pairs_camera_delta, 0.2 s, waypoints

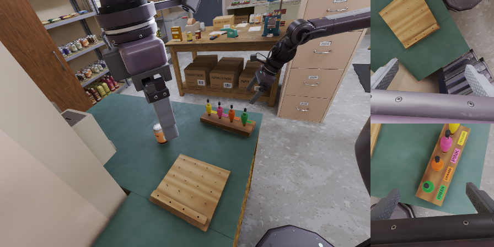R 305 -137 781, -35 65 67, 17 -66 73, 110. L -45 -21 292, 17 75 64, 39 55 -74, 110. Base. Camera 677, -17 -75 -64

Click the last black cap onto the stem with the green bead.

done
